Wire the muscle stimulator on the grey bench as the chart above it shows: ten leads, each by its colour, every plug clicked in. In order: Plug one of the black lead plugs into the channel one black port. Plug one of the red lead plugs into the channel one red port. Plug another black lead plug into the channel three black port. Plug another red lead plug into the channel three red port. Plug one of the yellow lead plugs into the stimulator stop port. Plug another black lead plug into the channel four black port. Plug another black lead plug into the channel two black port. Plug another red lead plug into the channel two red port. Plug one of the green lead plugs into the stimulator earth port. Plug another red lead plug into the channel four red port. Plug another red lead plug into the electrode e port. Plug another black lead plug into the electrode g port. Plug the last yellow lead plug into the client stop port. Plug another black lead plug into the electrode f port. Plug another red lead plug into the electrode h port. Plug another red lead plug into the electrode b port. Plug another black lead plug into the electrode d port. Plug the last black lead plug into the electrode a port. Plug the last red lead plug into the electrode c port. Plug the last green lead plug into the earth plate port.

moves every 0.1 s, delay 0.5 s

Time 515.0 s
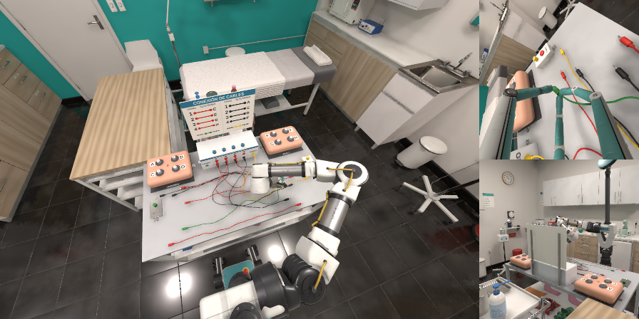C557 R555722361555564553454577455014t500478699i507504700m492506700e595638316

R429491503500476501500e468490509
R429493503500476501500
R429494503500476500500
R429496503500476500500
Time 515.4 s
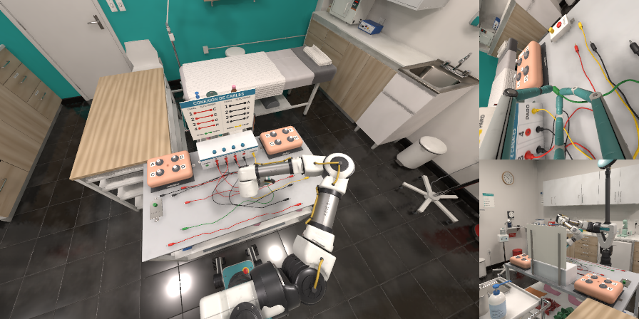C557 R531718365540564566467577445014t500478699i507504700m492506700e583634322

R429499502500476500500e471499507
R429503503500477501500e470501507
R429506503500476501500e472504507
R429510503500476501500e474508508
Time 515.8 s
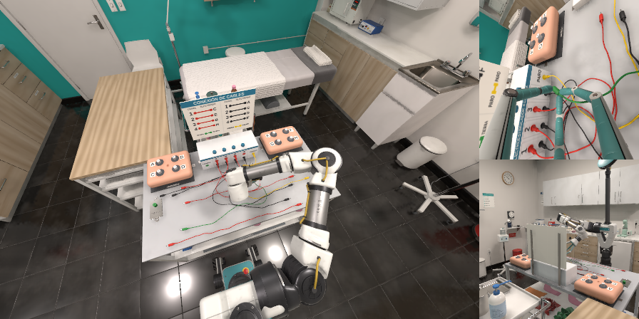C557 R507715366521564574483577438014t500478699i507504700m492506700e571630325

R431515503500477501500e475513508
R435520505500479501500e473515507
R440525506501482501500
R448528506501486500500
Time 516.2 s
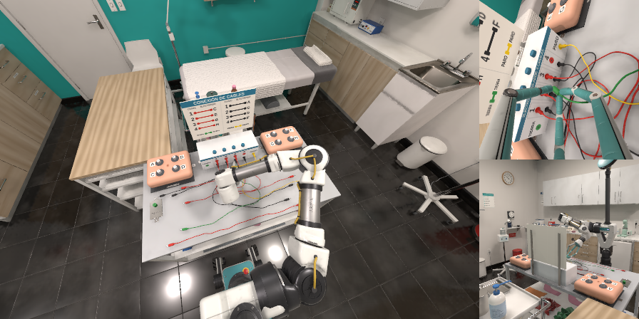C557 R483716368501564576500576436014t500478699i507504700m492506700e560630328

R458530506500491500500
R469527505
R479521503
R488513502501499501500
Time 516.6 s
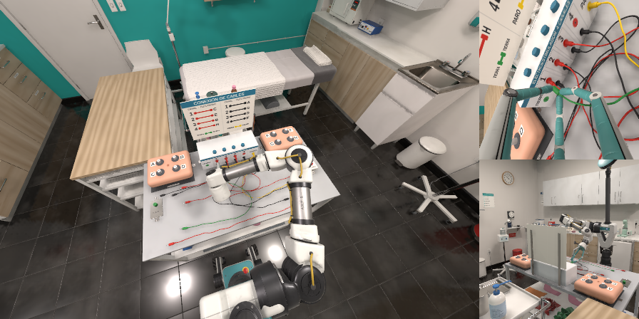C557 R460723370483565574515576437014t500478699i507504700m492506700e550635331

R494507500
hold
hold
hold
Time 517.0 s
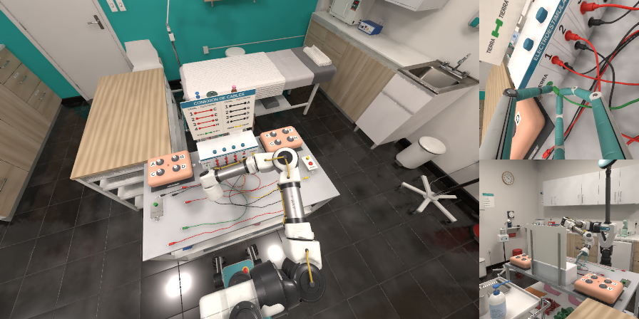C557 R448732372478565573520576438014t500478699i507504700m492506700e541642333

Rt500495500
hold
Rt500495500
Rt500494500
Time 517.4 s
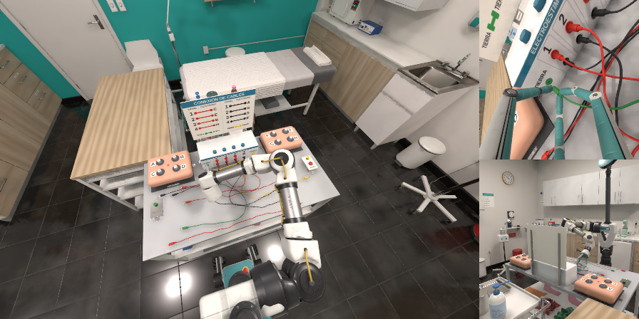C557 R446734373477564573519577439014t500478699i507504700m492506700e540644333

Rt500494500
hold
hold
hold
hold
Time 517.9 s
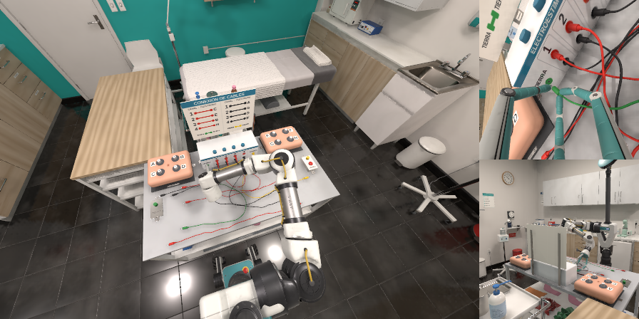C557 R446734373477564573519577439018t500472699i507504700m492506700e540644333

Rt500504500
hold
Rt500504500
Rt500504500
Rt500504500
Rt500504500
hold
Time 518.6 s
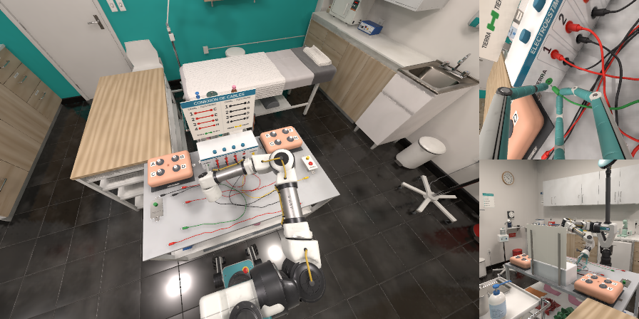C557 R446734373477564573519577439020t500469699i507504700m492506700e540644333

hold
hold
R498498500500503500500
R498497501500505500500
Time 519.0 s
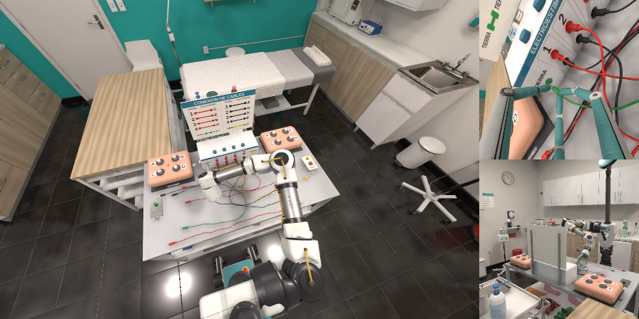C557 R446734373477564573519577439016t500475699i507504700m492506700e540644333

R497497503500506500500
R497498505500505500500e491501500
R496500506e492501500
R496501506
R496501504
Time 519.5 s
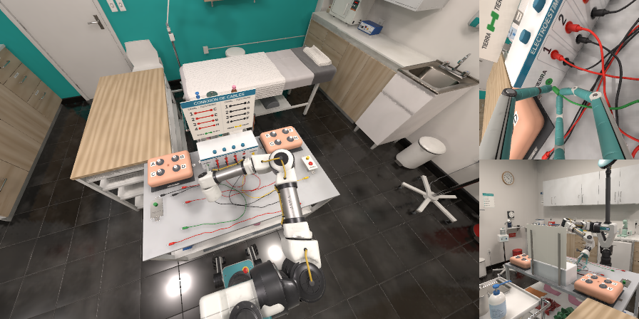C557 R446734373478564574518577438015t500476699i507504700m492506700e539645333

R496501503
R497501503
R497501504
R498499504
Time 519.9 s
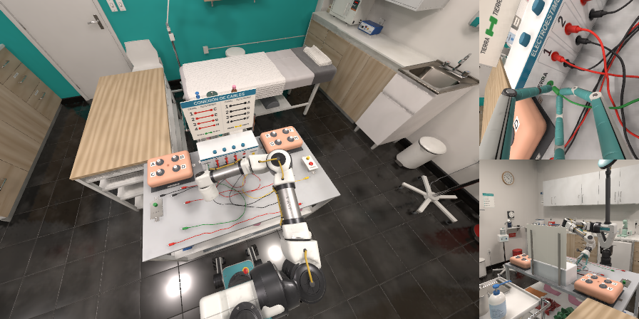C557 R446734374482564574515577438015t500476699i507504700m492506700e537644332

R498498504
R499498504
hold
hold
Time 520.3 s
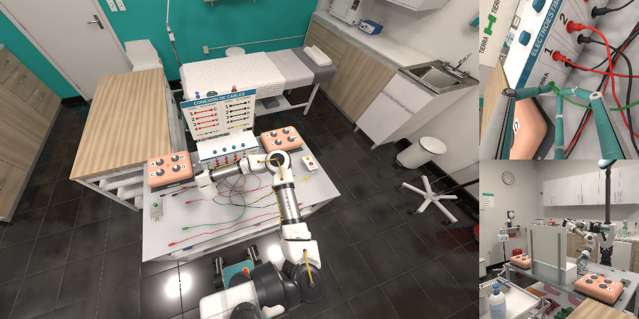C557 R445734376482564574515577438016t500476699i507504700m492506700e536644332

hold
R499498503
R498497504
R498496506
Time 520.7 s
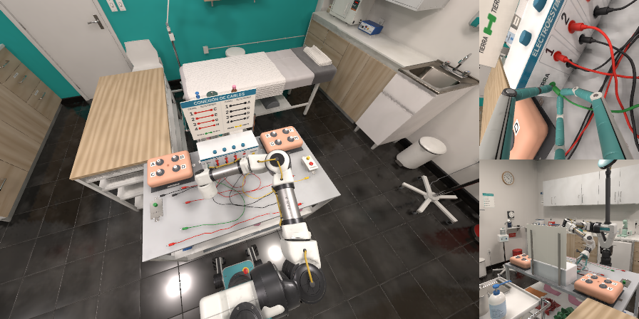C557 R445734377481564574515577437017t500476699i507506700m492508701e536644332

R497495507
R497496508
R497495509
R497496511t500502500i495497498
R496496512m505495498
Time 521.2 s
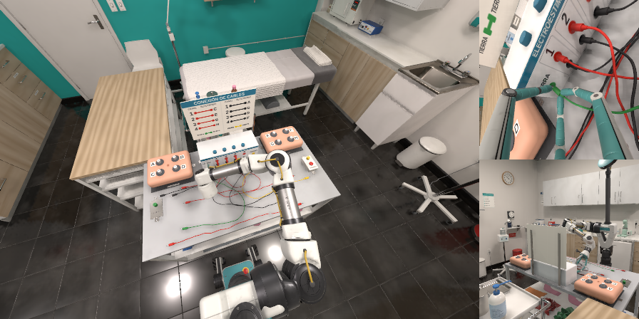C557 R444734377482564574515576437018t500476699i507507700m492509701e536644332

R496496513i494494498m504494498
R496496512i493491498m502492499
R497497509
Ri496493498
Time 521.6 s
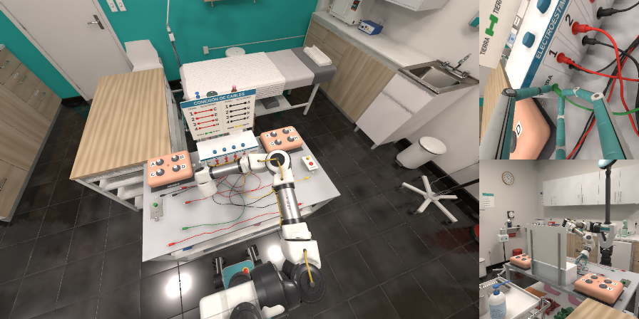C557 R444733379481565574515576437020t500476699i507509700m492511701e536644333

hold
hold
R499498507i498496499m501495499
R499499505i499500500m500499500
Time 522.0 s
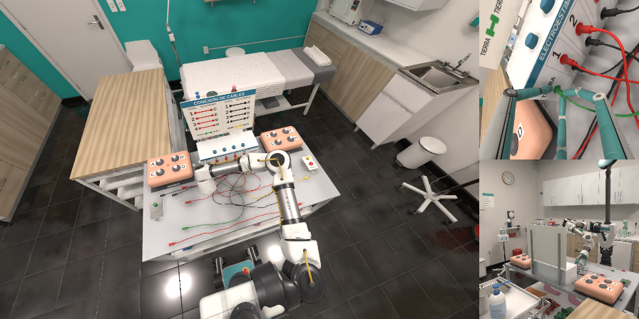C557 R443732381482565574515576437022t500478699i508511700m492513700e536644333

R500500502t500498500i500500501m499500500
R501501498t500496500i501499500m498499500
R503501493i501499500
R504500489i501499500m498499500e499497499
R504495484e502494499
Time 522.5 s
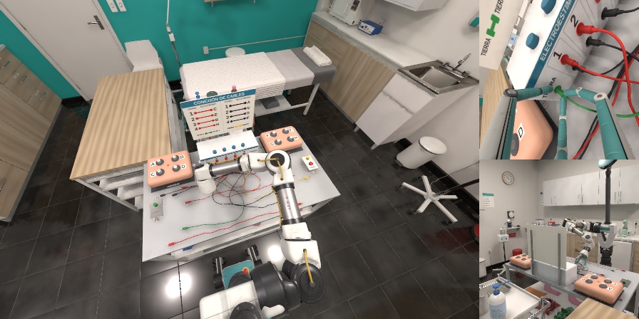C557 R443732381482565574515576437024t500480699i509514700m493516700e536644333

R504488480501499500500t500501500e506490499
R504481475500495500500t500502501i506500500m494499500e512486498
R504474470500491499500t500503501i506498500m494497500
R503471464500486499500t500504500m495496499
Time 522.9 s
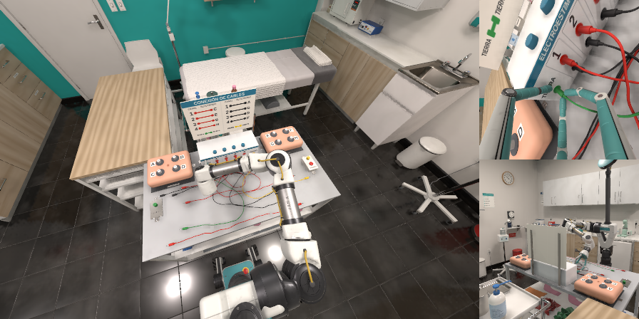C557 R444733379481564574515577437027t500476699i510513700m490515700e537644332

R500471458500481500500i502498500
R498475454500478500500m499498500e531479495
R495478452500476500500i500499499m499499500
R493483450500475500500
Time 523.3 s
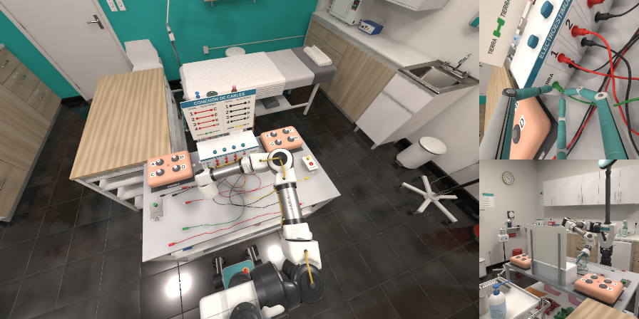C557 R445728372478564574518577438029t500478700i515513700m486514700e540640331

R491487450500475500500i500499500e523489495
R490491450500475500500e519490495
R489493450500475500500
R488496450500475500500
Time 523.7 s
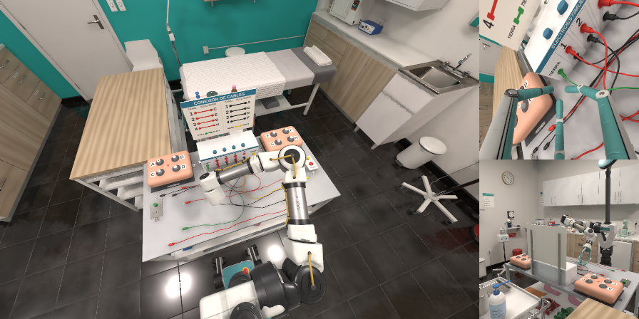C557 R444719358462564567531577444027t500481699i517510700m483510700e548632330

R488499450499475500500
R487501450499475500500e508498498
R486502450500475500500e504495498
R486504451500475500500e499495498
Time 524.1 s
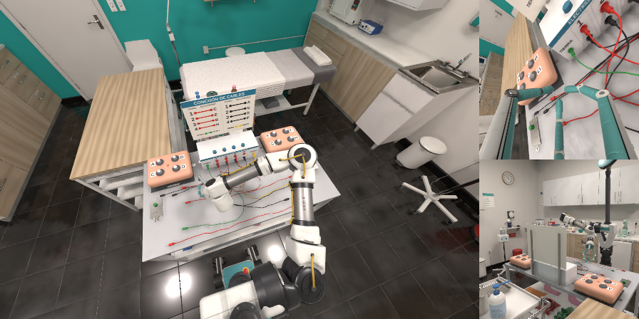C557 R440716341445564554546577456026t500481699i517510700m483510699e554629329

R485506452500475500500e496496499
R485508452500475500500e493497500
R485510452500474500500e489497500
R485513453500474500500e484497500
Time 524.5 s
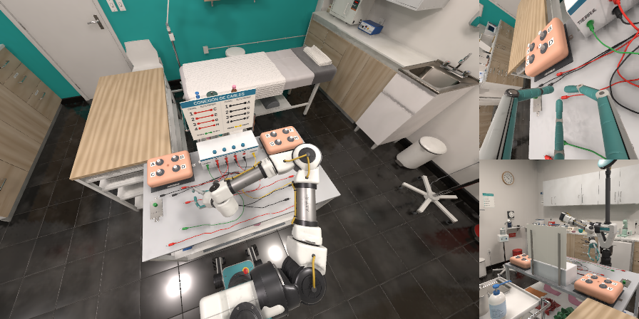C557 R435716324432564536556577470026t500481699i517510700m483510699e556628328

R484515454499475500500e477494499
R484518454499475500500e470493498
R483520455499476500500
R484523456500477500500
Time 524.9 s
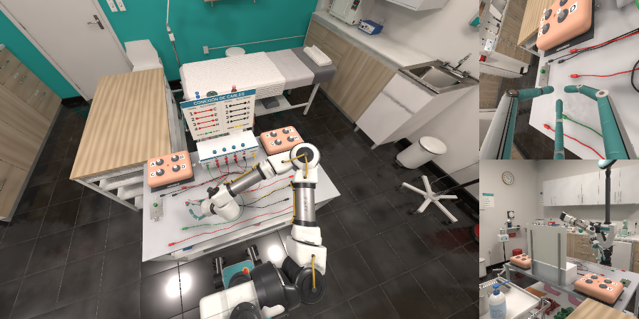C557 R430719307425564516563577487026t500481699i517510700m483510699e553627328

R485525458500479500500
R486526462500484500500
R488525466500489500500
R491520474
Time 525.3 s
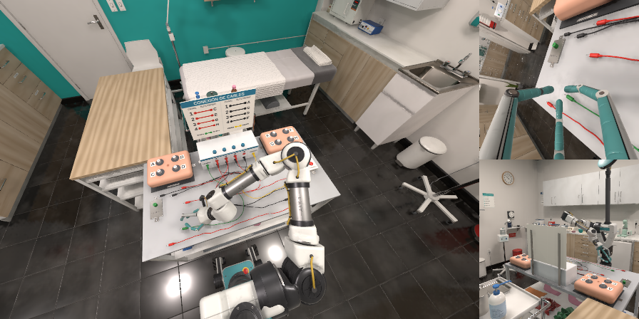C557 R425724291424564494564577505026t500481699i517510700m483510699e544625327

R494514482
R497507490500499500500
R498503495
hold
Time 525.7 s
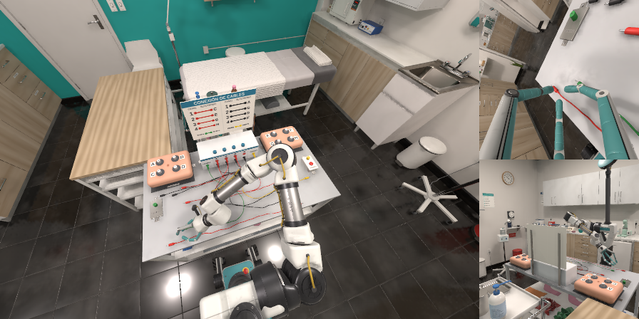C557 R420733277426564479562577517026t500481699i517510700m483510699e533630328

hold
hold
hold
hold
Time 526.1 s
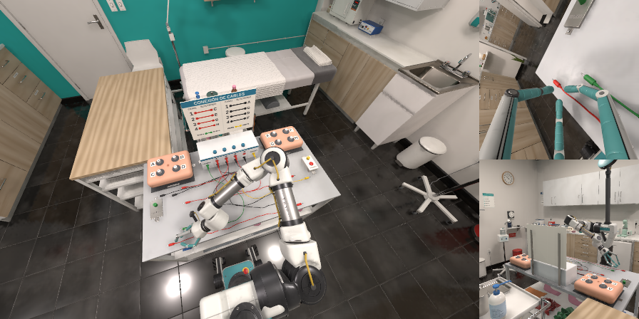C557 R419736273427564478561577519026t500481699i517510700m483510699e530635329

R500500499
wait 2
Rt500497500i496498500m503498500
hold
Ri496497499m504498500
Ri498498500m503498500
hold
Ri499500500
hold
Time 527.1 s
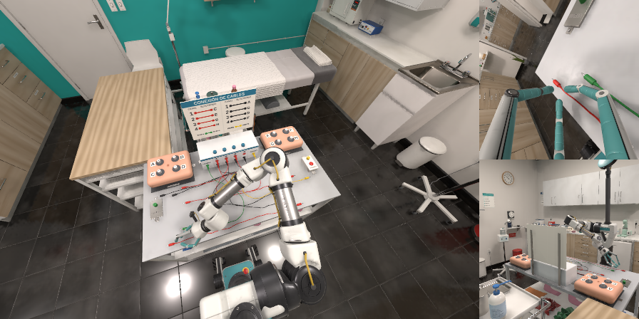C557 R419737273427564478561577519025t500479699i515509700m485509699e530636330

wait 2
R495502497
R490504496e488502498
R482507494
R477509492
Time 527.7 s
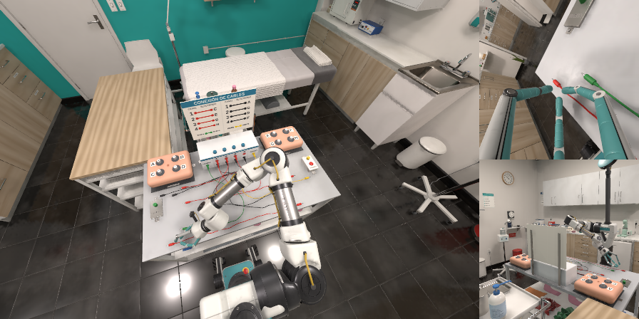C557 R419737273427564478561577519020t500478699i511507699m488507699e530636330

R476511492
R479511493
R486511495
R492510496
R496508498
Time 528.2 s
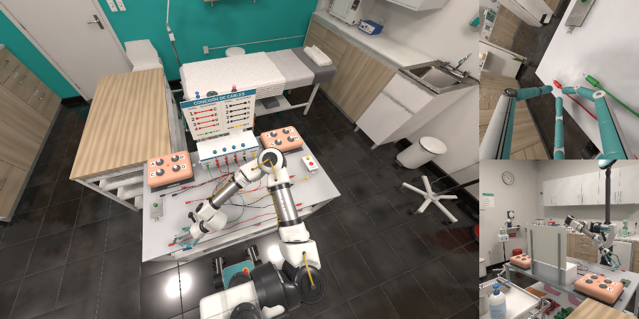C557 R416738272427564477561577519020t500478699i511507699m488507699e525637329

R498506499
R499504499
hold
hold
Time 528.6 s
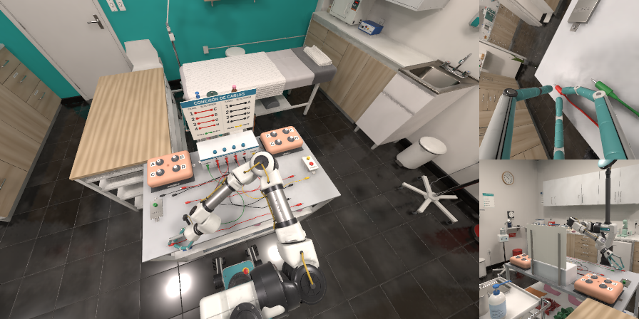C557 R410742270427564477562577519020t500478699i511507699m488507699e520642329

hold
Ri497499501m503499501
hold
Ri497499501m504500501
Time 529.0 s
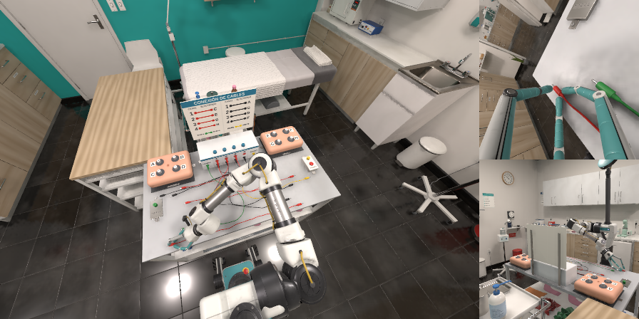C557 R409744270427564477561577519020t500478699i511506699m488507699e520644329

Ri496499500m504500500
Ri496499500m505500500
Ri495498499m506499499
Ri493498498m507499498
Ri492498497m509499497
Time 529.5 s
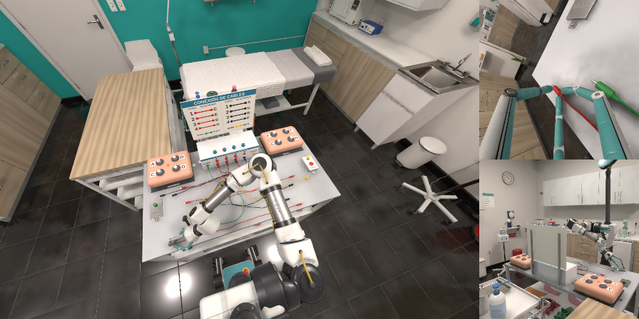C557 R409744270427564478561577519017t500478699i509505700m490505700e520644329

hold
Ri491499497
hold
Ri491500497
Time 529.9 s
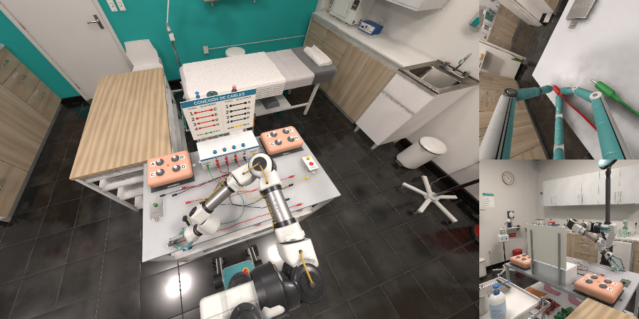C557 R409744270427564478561577519015t500478699i509504701m492504701e520644329

hold
hold
R500497499
R500495500
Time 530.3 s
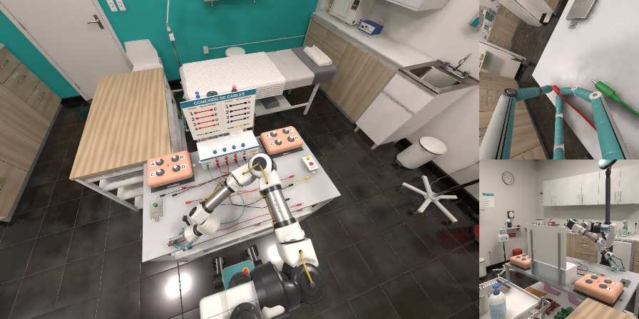C557 R409744270427564478561577519014t500478699i508504700m492504701e520644329

R501489507
R503483517500501500500
R507476532500505500500e517460495
R512472542500508500500e524457494
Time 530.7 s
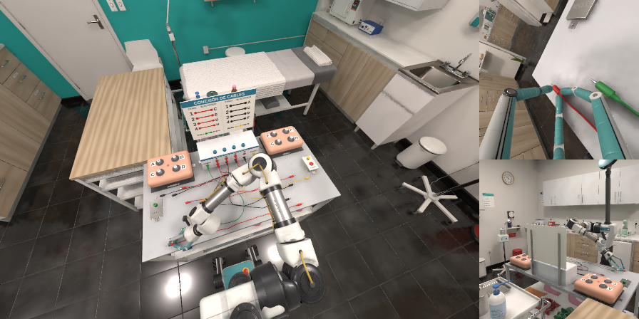C557 R409744270427564478561577519014t500478699i508504700m492504701e520644329

R514473541500510500500e527466496
R513478534500510500500e526478498
R508487521e517491500
R504493511500504499500
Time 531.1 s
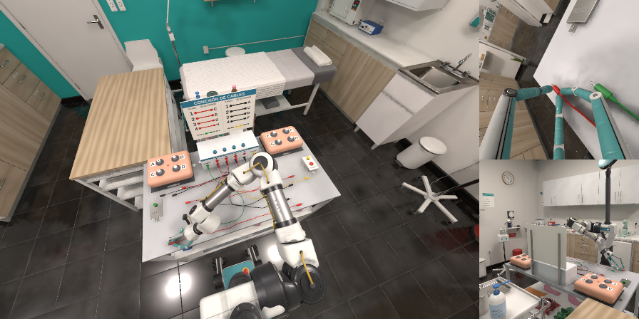C557 R410741273426564478561577518014t500478699i508505700m492504701e523637328

R501497503
hold
hold
hold
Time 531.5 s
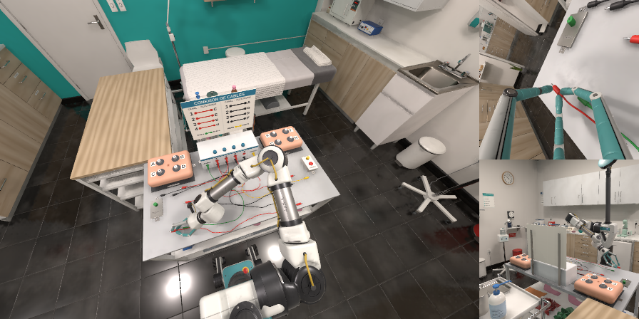C557 R414733287424564486563577512014t500478699i508505700m492504701e530629328

R503496504500502500500
R508493512500505500500
R517487525501511500500
R525482536501516500500e543499503
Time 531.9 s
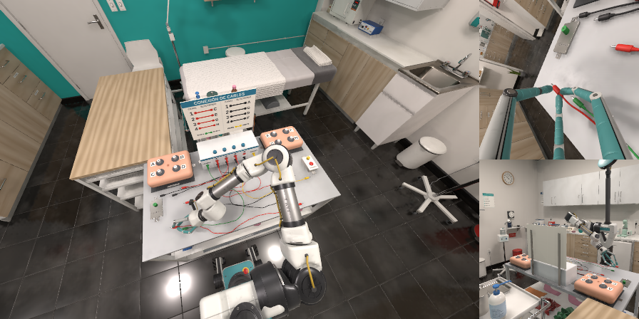C557 R415732289425565487564576510014t500478699i508505700m492504701e531628327

R533479545500520500500e552498501
R538478549500521500500e557496498
R541478550500522500500e557496495
R543480551501523500500e555497493
R545482550500523500500e553497490
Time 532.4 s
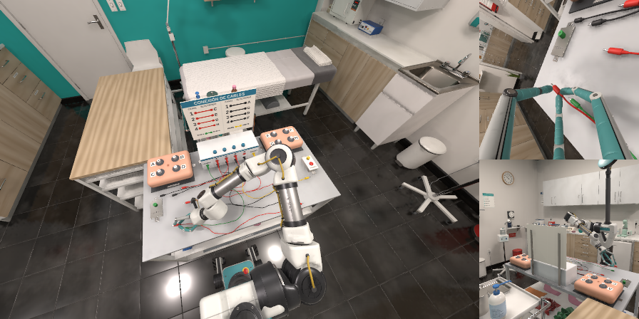C557 R418729294424565493564576506014t500478699i508505700m492504701e540628328

R546484549500523500500e550497488
R547485549500524500500e548499487
R548487548500524499500e546499486
R549488548501524499500e543502486
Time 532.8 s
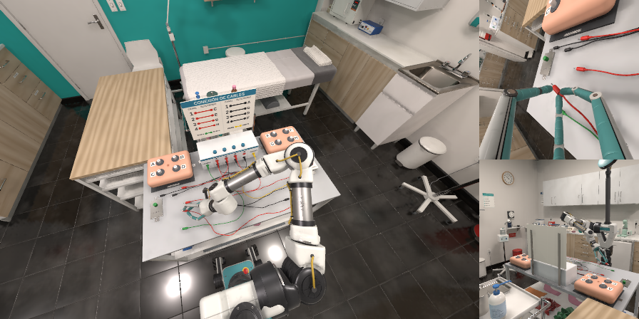C557 R430723312424564511564577490014t500478699i508505700m492504701e558627327

R550490547501523499500e541503485
R550492546500523500500e537505485
R551494546500523500500e534506485
R551495547500524500500e531506486
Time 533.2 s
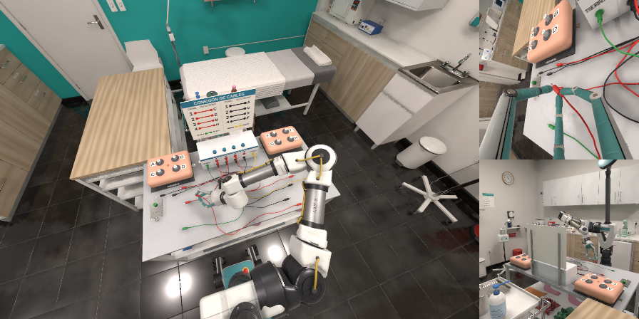C557 R445718330430564531558577474014t500478699i508505700m492504701e574626323

R551497547500524499500e526508488
R551500547500524499500e524507489
R550503547500523499500e521509491
R550506546501523499500e516511494
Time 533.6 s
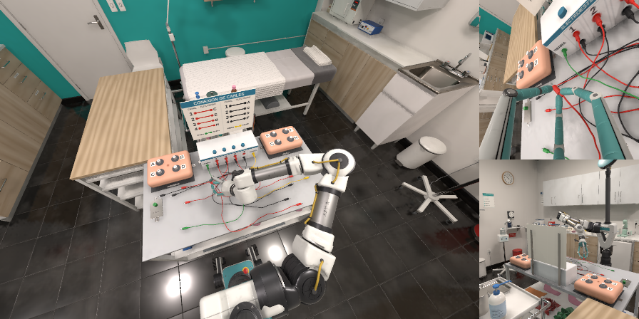C557 R462715348440564548550577459014t500478699i508505700m492504701e586627319

R549510546501522499500e514513496
R546516544501520499500e510515499
R542519542500516500500e509515499
R535523536500511500500e511519499
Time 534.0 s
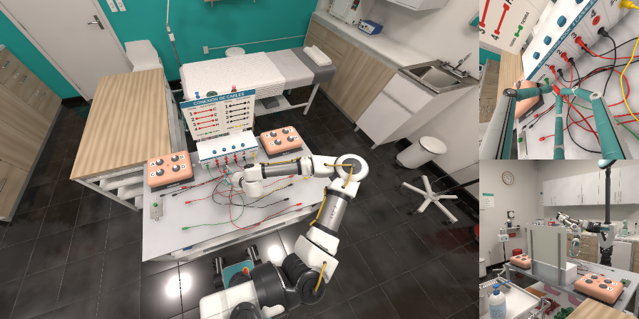C557 R480714364455565562537576447014t500478699i508505700m492504701e594629315

R528523530e514527499
R519521521e512526499
R513515514
R506508507501501500500
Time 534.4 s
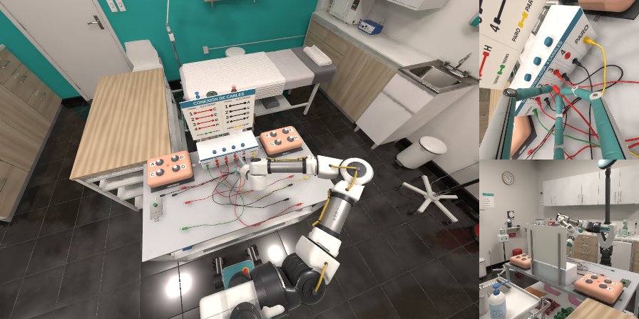C557 R497718380471565571524576440014t500478699i508505700m492504701e598633314

hold
hold
hold
hold
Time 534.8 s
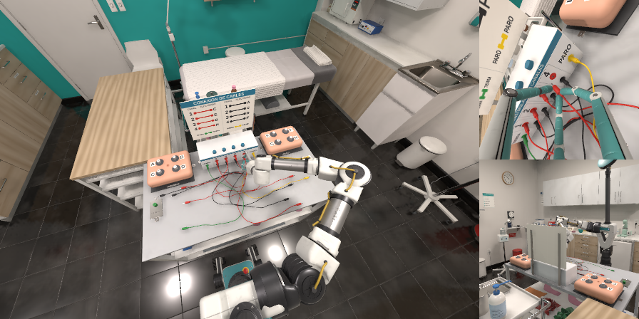C557 R506726390476565572520576438014t500478699i508505700m492504701e601641314

hold
R499498498
hold
hold
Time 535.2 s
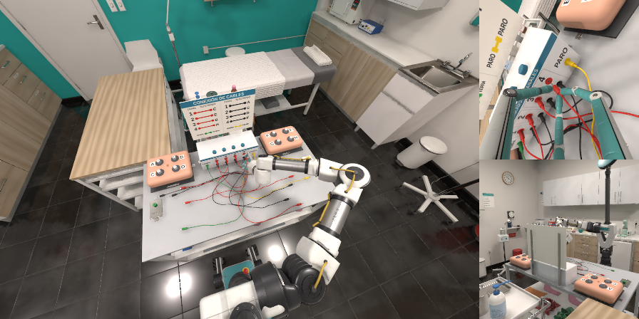C557 R508727392477564573519577439014t500478699i508505700m492504701e601641314

R499497500500499500500
R499497502
R499497505
R498498506500499499500
R497499506
R496501505
R496502504
R496502503
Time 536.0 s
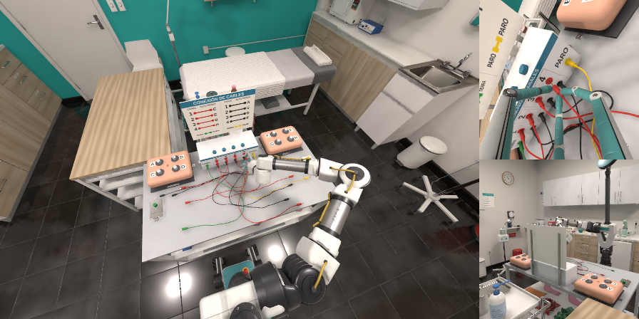C557 R507727392476564573520577439014t500478699i508505700m492504701e601641314

R496501503
R497500503
R498498504
R498497504
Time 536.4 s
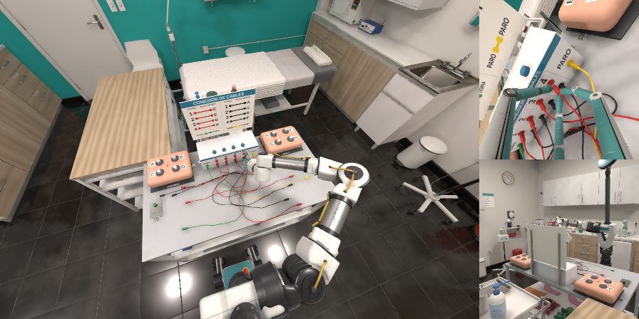C557 R507727394476565572521576439014t500478699i508505700m492504701e600641315

hold
hold
R499498502
hold
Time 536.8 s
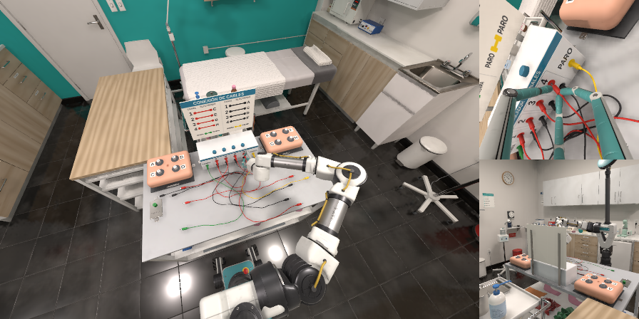C557 R506728396476565572521576439015t500478699i507505700m492505701e599641315

hold
hold
R499497502
R499496504
